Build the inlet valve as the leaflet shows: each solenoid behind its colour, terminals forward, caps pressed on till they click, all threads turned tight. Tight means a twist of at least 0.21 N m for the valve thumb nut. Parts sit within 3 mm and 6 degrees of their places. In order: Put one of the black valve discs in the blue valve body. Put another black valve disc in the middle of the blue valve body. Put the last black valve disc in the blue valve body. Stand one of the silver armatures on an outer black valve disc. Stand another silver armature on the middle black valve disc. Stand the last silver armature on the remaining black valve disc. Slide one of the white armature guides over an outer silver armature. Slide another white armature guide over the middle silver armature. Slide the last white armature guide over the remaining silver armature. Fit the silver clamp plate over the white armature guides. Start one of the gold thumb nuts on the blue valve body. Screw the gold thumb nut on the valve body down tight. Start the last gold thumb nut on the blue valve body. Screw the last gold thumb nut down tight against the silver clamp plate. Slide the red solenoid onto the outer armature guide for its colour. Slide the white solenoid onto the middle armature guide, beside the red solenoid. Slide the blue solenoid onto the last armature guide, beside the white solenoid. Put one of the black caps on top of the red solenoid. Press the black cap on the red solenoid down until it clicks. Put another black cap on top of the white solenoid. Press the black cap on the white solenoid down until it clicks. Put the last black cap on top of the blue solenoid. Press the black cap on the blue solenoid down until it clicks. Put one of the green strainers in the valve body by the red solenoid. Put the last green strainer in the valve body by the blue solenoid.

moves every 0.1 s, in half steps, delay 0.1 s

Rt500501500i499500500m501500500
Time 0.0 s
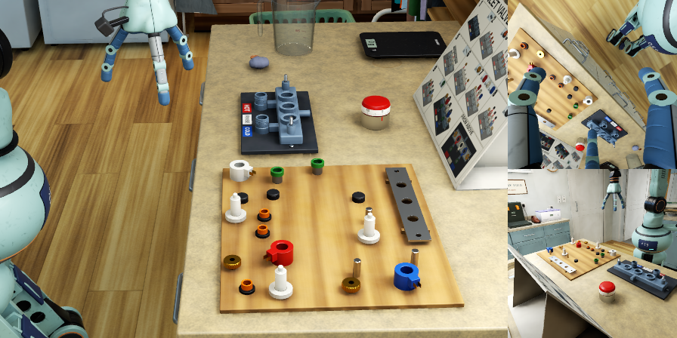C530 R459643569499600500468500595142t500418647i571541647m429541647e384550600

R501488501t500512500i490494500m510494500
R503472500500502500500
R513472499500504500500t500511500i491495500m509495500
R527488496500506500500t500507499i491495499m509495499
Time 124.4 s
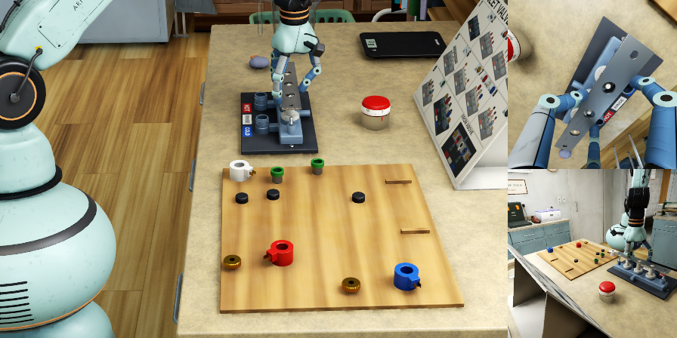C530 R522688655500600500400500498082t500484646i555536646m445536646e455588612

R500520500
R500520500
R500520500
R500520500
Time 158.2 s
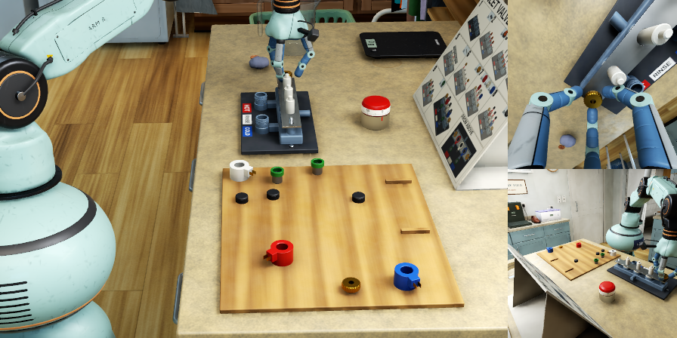C530 R519693689500600499401500484034t500475647i522512646m478512646e458615629

hold
Rt500505500i496498500m504498500
hold
Rt500506500i496498500
Rt500506500i496498500m499500500
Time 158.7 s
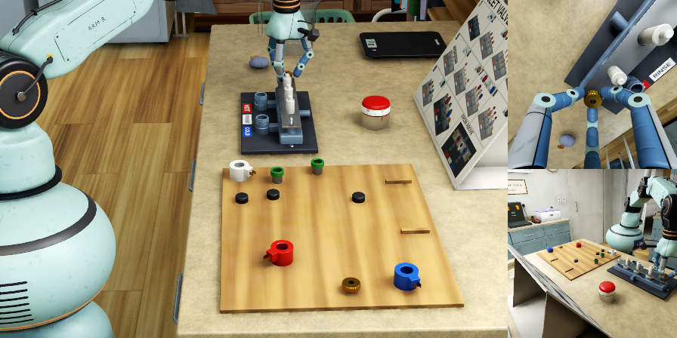C530 R519693689500600500401500485028t500479647i519511646m480512647e458615629

R500500500500502500500t500505500i496498500
R500500500500512500500t500502499i497499499m503498499
R500500500501526501500t500505497i493496496m510494496
R500500500501560501500t500509495i489494494m514492494
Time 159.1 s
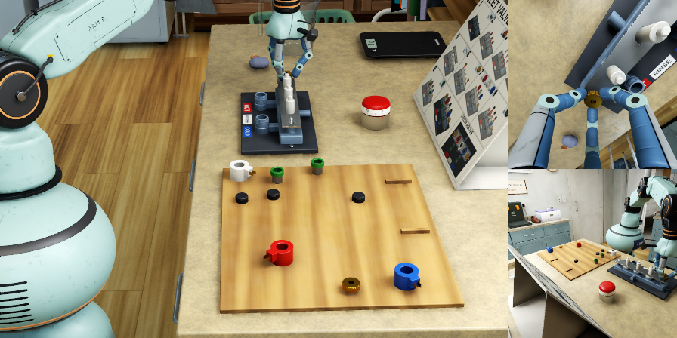C530 R519693689500600500400500491026t500481647i518510647m480512647e458615629

R500500500500592500500i488494494
R500500500500608500500t500509496i487494494
R500500500500610500500t500510495i486493493m514491493
R500500500500608500500t500511495i484492492m515490492
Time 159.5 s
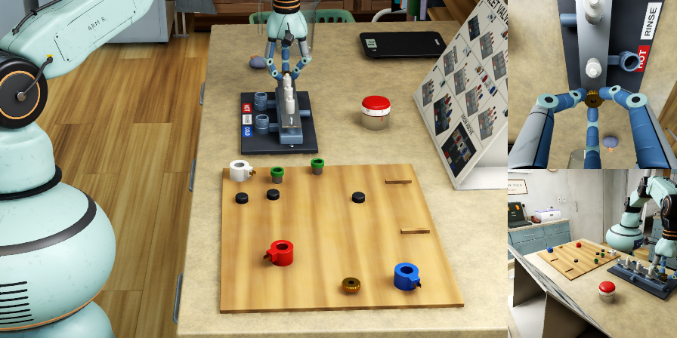C530 R519693689500600500418500557023t500482646i518510646m482511646e458614629

R501500501501608501500t500512494i483492491
R501500501501608501500
R501500501500610500500i482493491
R501500501500610500500
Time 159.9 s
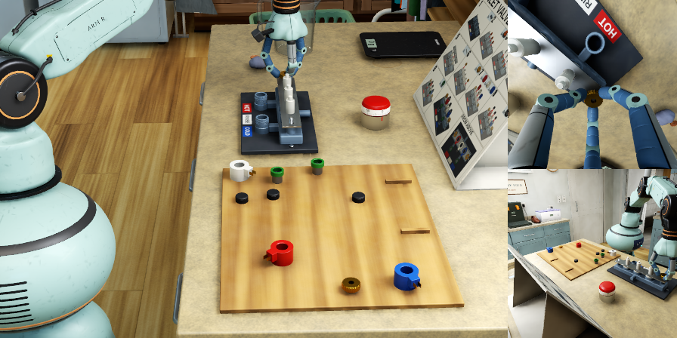C530 R518693689500600500485500599023t500482646i518509646m483511646e458614629

R504500501500610500500
R504500501500608500500
R504500501501610499500
R504500501501608499500
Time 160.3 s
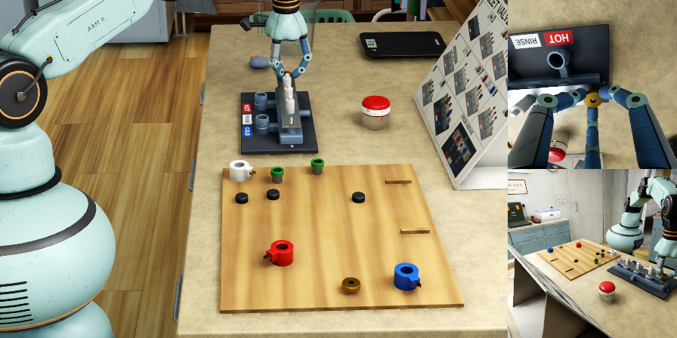C530 R518693689500600499563501577023t500481646i518509646m483510646e458615629

R504500499501608501500
R504500499501608501500i482495491m513492493
R504500499501602499500
R504498499501562499500
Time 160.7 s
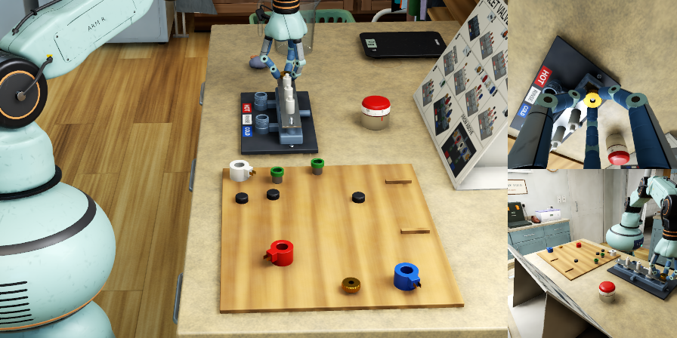C530 R518694689500600500600500507023t500481646i518509646m483509646e458615629

R504498499500522500500
hold
hold
Rt500510496i487496495m511494495
R506500497500496500500t500503499i496498499m504498499
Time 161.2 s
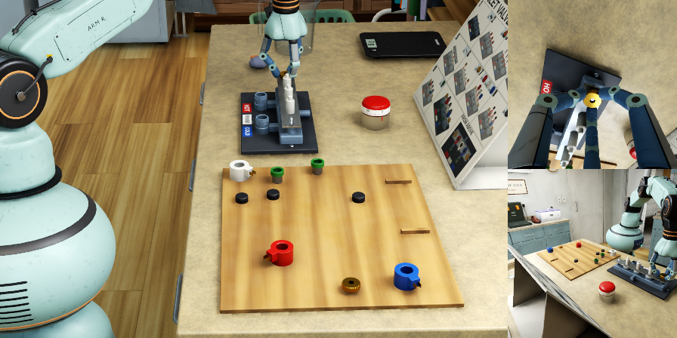C530 R518694689500600500599500488023t500481646i517509646m482509646e458614629

R506500497500484500500t500499500i501500500m499501500
R504500499500466497500t500497500i503502500m497502500
R503498497500434497500t500497500i503503500m497503500
R501496499499406499500t500498499
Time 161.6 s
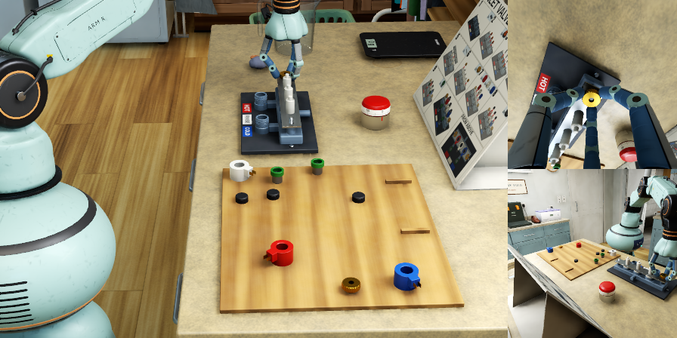C530 R519693689500600500600500507028t500477647i519510646m480510646e458614629

R501494499500392500500m499501500
R500496500500390500500i500500499
R500496500499394499500t500499500i501500500
R500496500499392499500m500501500
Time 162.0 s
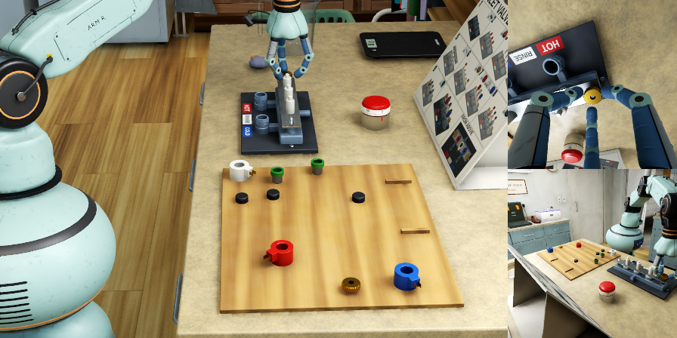C530 R519692689500600500565500576032t500476646i521512646m479511646e458614629

R500498500499390499500
R500500500500392500500i500501500m499501500
R499500501499394501500
R500500500499392499500i500501500
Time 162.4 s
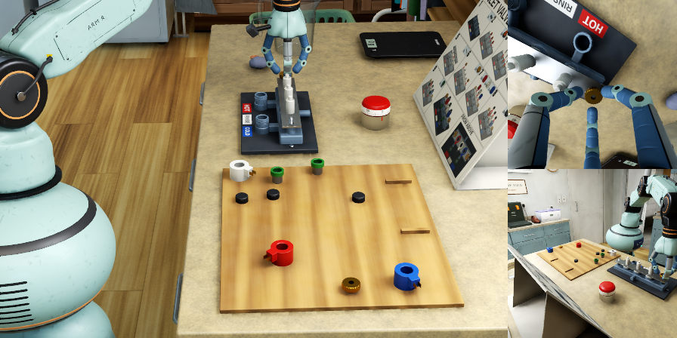C530 R519692689500600500488500599033t500475646i522512646m478512646e458613629

R500502500499392499500
R500502500499392499500
R500504500500392500500
R500504500500394500500t500499500
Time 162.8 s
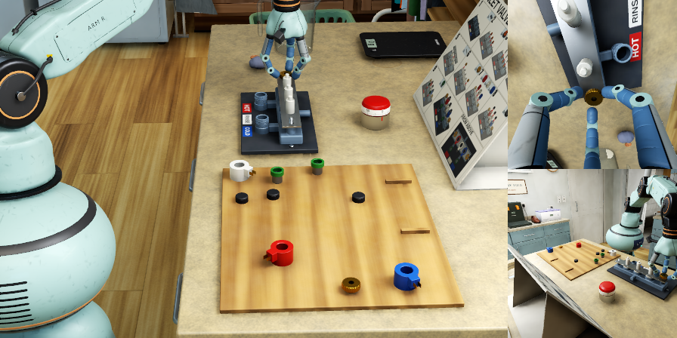C530 R519692689500600500419500559034t500475646i521512646m478512646e458614629

R500506500499392499500
R500506500499398499500
R500502500500440500500
R500500500500480500500
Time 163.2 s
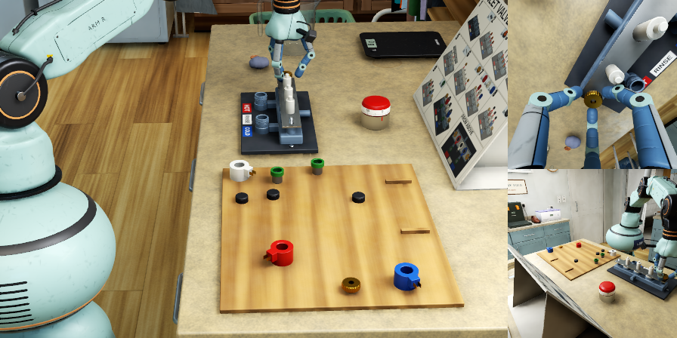C530 R519693689500600500401500488034t500474646i521512646m478512646e458615629

hold
hold
Rt500505500i497498500m504498500
hold
R500500500500502500500i496498500
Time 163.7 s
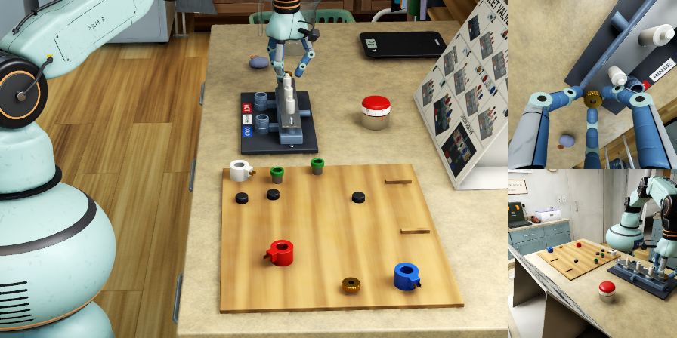C530 R519693689500600500401500484033t500475646i521512646m478512646e458615629

R500500500500504500500t500505500i496498500m499501500
R500500500500512500500t500504500i499500500m499501500
R500500500500526500500t500505500i501501500
R500500500501558501500t500502499i496498499m504498499
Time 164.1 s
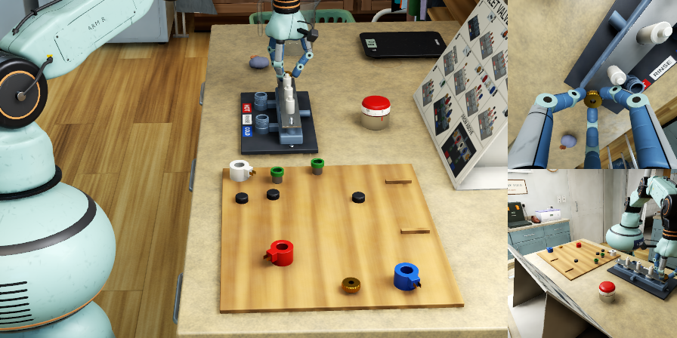C530 R519693689500600500401500489027t500481647i519511647m479512647e458615629

R500500500501592501500t500506497i489494495m511494496
R500500500500606500500t500510495i484491493m515491493
R500500500500608500500t500512494i483491491m516490492
R500500500500610500500m514490492
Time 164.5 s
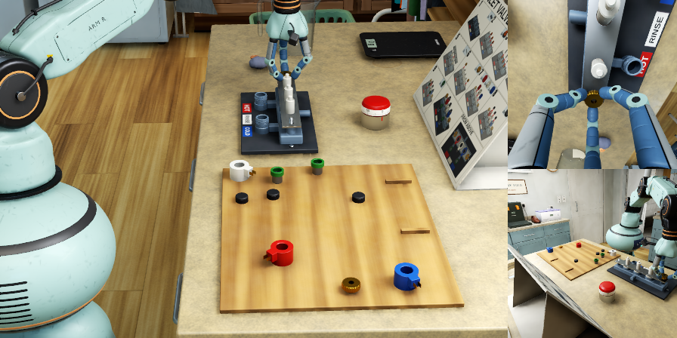C530 R519693689500600500412500547024t500482646i519509646m482511646e458615629

R500500500501610501500
R501500501501610501500i482493491m513491493
R501500501500610500500
R501500501500610500500
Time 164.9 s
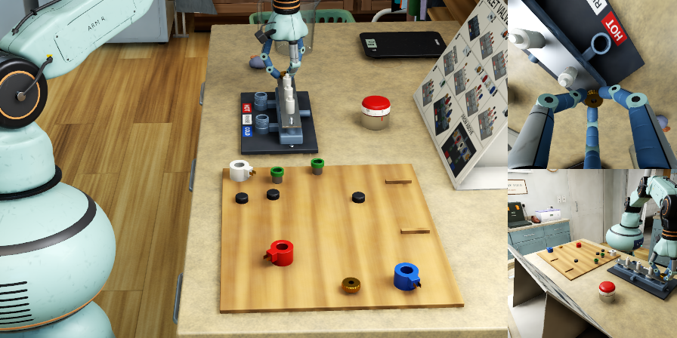C530 R519694689500600500475500597023t500483646i519509646m482510646e458614629

R503500503500608500500
R504498501501608499500
R504500501501610499500
R504500501501608501500
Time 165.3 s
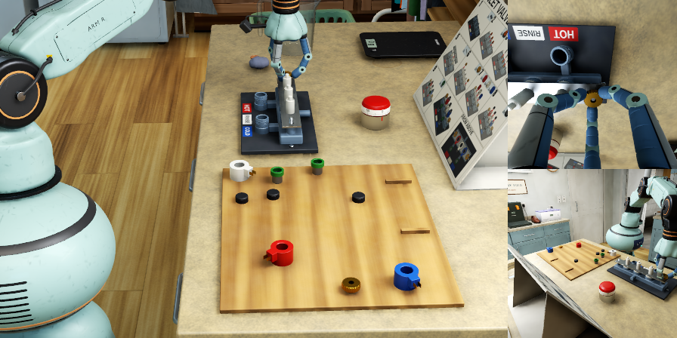C530 R518694689500600499555500584023t500482646i519508646m483510646e458614629

R504500501501610501500
R506500500501610499500
R504500499501602499500
R504498499500562500500
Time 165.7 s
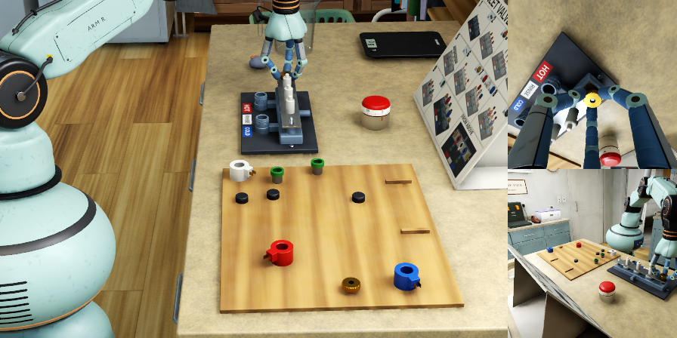C530 R518694689500600500599500516023t500481646i518508646m482509646e458614629

R504498499500524500500
hold
hold
Rt500510496i488495495m509494496
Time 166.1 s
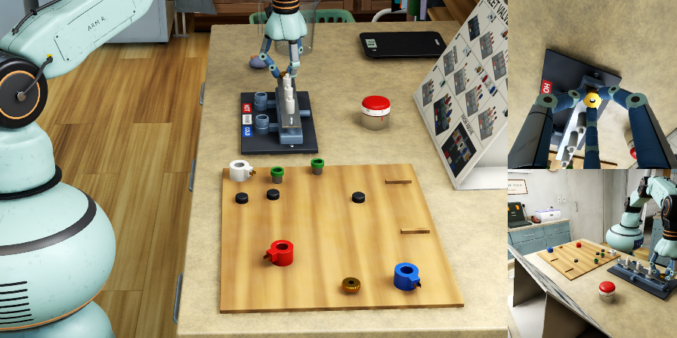C530 R518694689500600500599500487023t500481646i518508646m482509646e458614629

R506500497500494500500t500503499i496498499m503498499
R506500497500482500500t500499500i501501500m499501500
R504500499499466499500t500497500i503502500m498502500
R503498497499434499500t500497500i503502500m497503500
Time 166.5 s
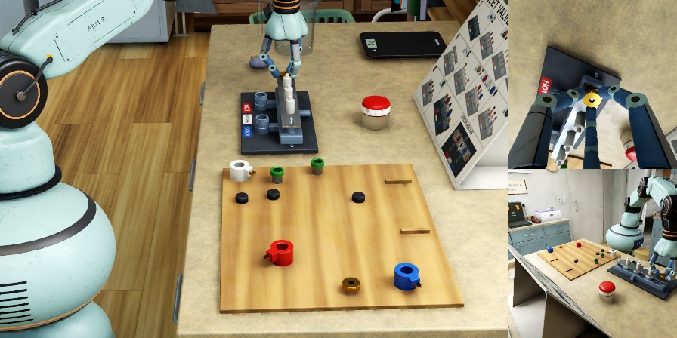C530 R519694689500600500600500496026t500478647i519508646m481509646e458615629

R501496499500404500500m498502500
R501494499500394500500t500500499m499500500
R500496500500392500500t500499499
R500496500500392500500i500501500m500501500
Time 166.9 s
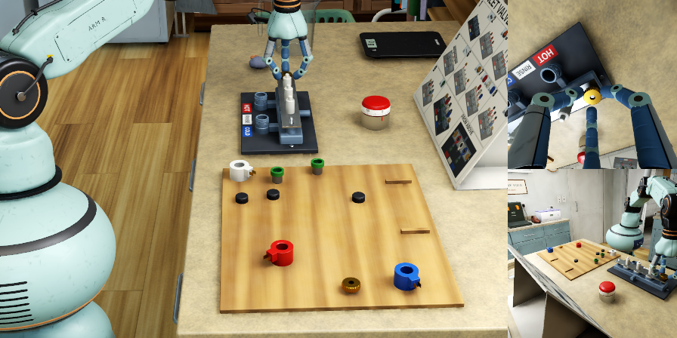C530 R519693689500600500579500562031t500476647i522510646m479511646e458615629

R500496500499392499500i500501500m500501500
R500498500500392497500
R499500501500394500500
R500500500500392500500
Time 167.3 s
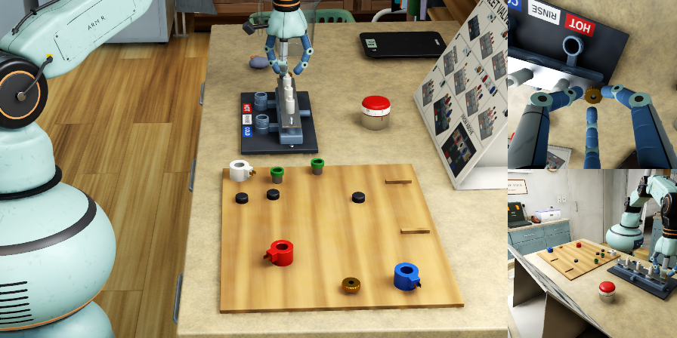C530 R519692689500600500509500600033t500475646i522511647m479511646e458614629

R500500500499390499500i500501500
R500500500499392499500m499501501
R500504500500392500500
R500506500500392500500
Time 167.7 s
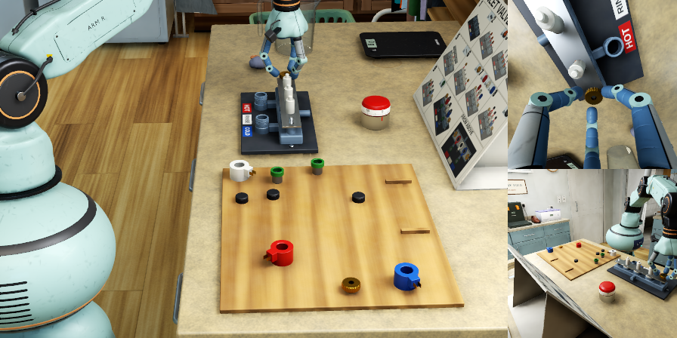C530 R519692689500600500433500574033t500475646i521512647m478512646e458614629

R500504500499392499500
R500504500499392499500
R500504500500400500500
R500504500500436500500
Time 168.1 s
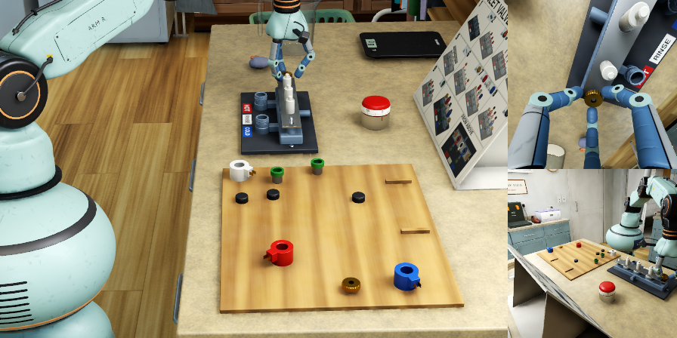C530 R519693689500600500400500503034t500475646i521512647m478512647e458615629

hold
hold
R500498500500500500500
hold
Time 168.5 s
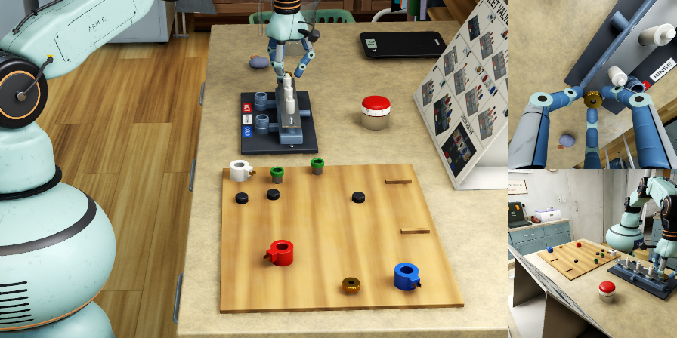C530 R519694689500600500401500484034t500475646i521512647m478512647e458615629

R500500500t500504501i496498500m505498500
hold
Rt500504500i496498500m505498500
R500500500500502500500t500506500i495498500m501500500
